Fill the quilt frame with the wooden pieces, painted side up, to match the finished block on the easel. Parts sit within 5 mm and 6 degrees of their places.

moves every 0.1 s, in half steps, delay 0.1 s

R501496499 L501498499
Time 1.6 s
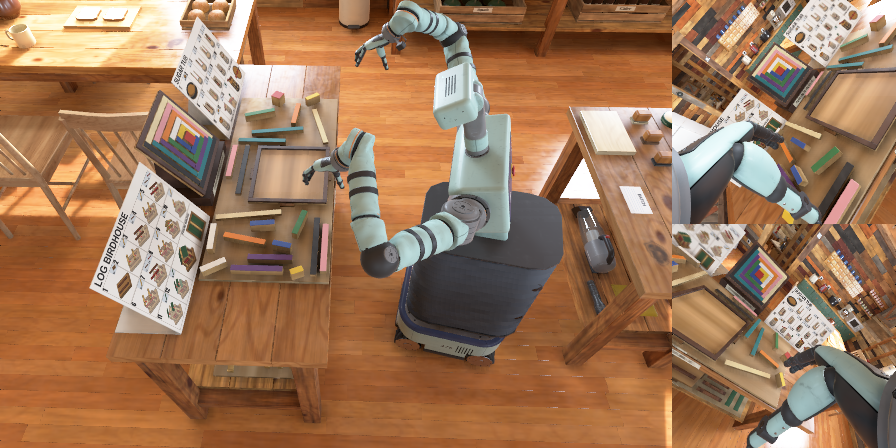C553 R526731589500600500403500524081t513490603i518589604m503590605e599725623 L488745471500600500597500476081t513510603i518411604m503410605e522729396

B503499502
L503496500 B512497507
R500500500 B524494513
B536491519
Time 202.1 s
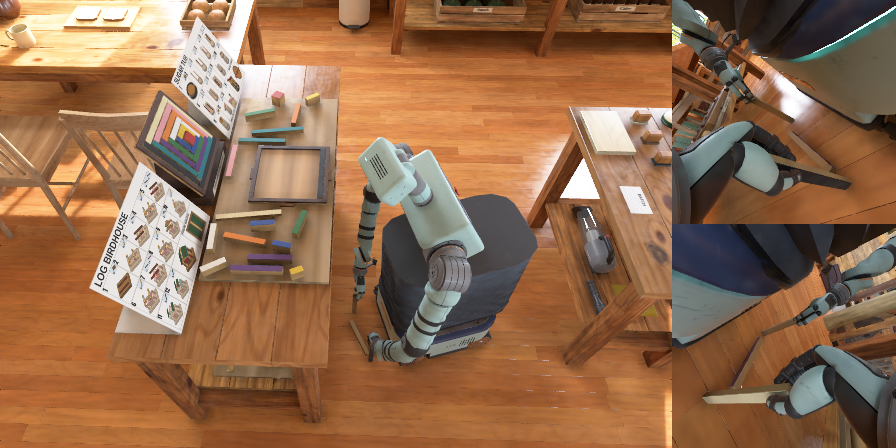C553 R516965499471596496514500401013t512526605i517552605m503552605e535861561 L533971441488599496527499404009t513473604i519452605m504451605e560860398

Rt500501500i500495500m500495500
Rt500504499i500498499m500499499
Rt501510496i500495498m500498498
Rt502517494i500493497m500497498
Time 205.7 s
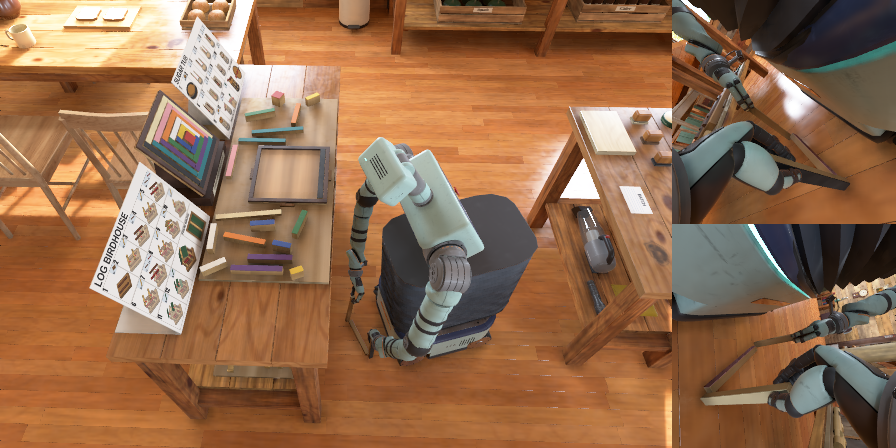C553 R514964494464590474545493411008t513529604i517549605m503550605e527860555 L534970444489599497531500405008t514472604i517452606m503452605e562860399

R511500502
R503502500
R500502500
R500502500
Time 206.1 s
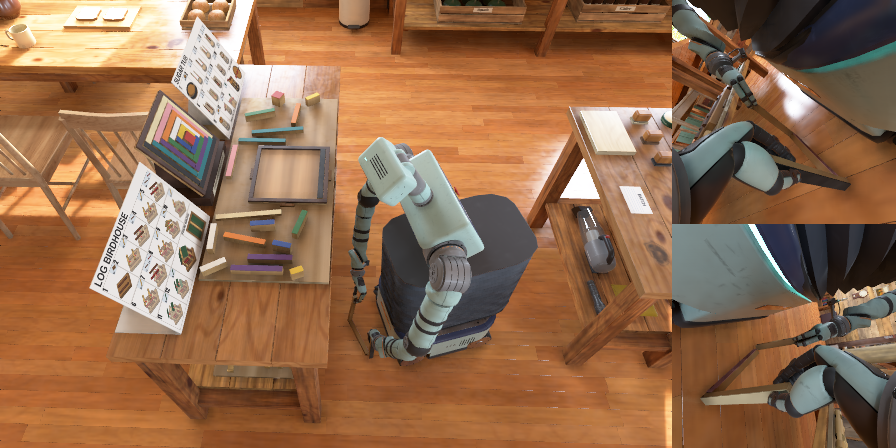C553 R516965494464590474545492411008t513529604i517549605m503550605e529861555 L534970444489599497531500405008t513472604i517452605m503452605e562860399

hold
R500502500
hold
hold
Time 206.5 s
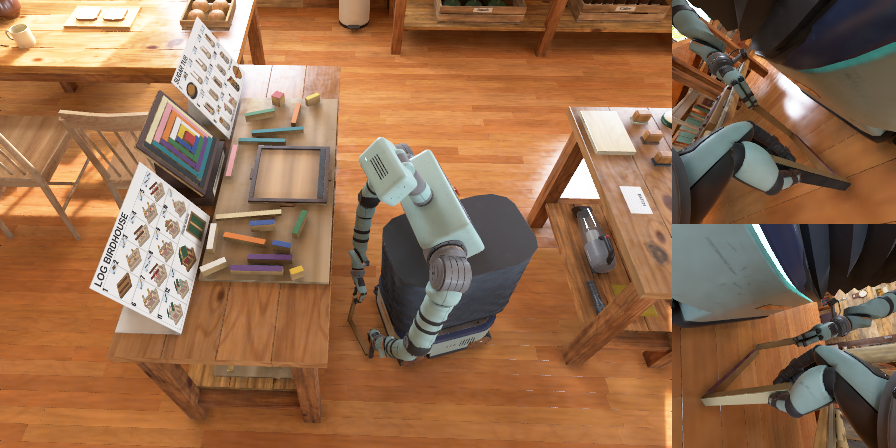C553 R516965494464590474545492411007t512529604i517549605m503550605e529861554 L534970444489599497531500405008t513472604i517452605m503452605e562860400

L501498501503504503500
L501496501506510503500
L500496503506508503500
L499496504
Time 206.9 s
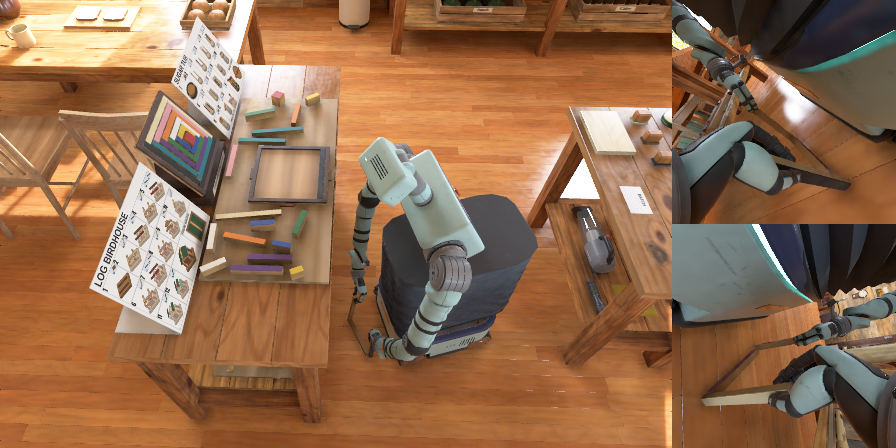C553 R516965494464590474545492411007t512529604i517549605m503550605e529861554 L534970445487599500526504404008t513472604i517452605m503452605e561860400

L500496503504500501500
L500496500506500503500
L501496499507500504500
L500496497506500503500
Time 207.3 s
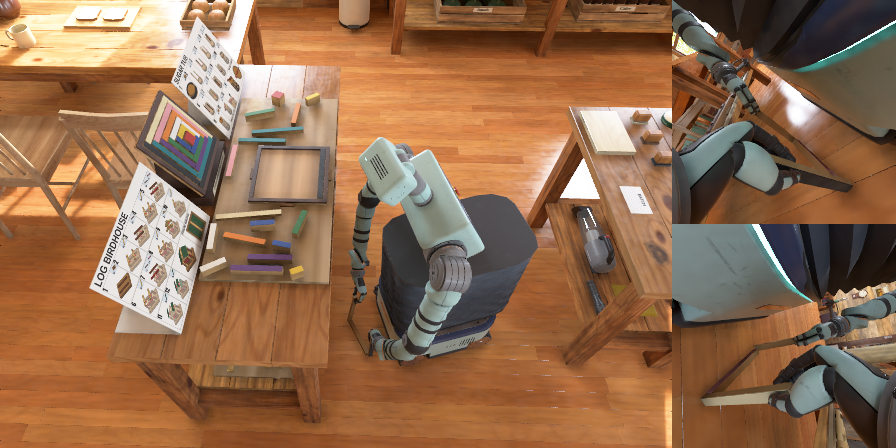C553 R516965494464590474545492411007t512529604i517549605m503550605e529861555 L534970445486599504526507404008t512473604i517453605m503452605e561861401

L500496500504498501500
hold
hold
L499498501504500501500
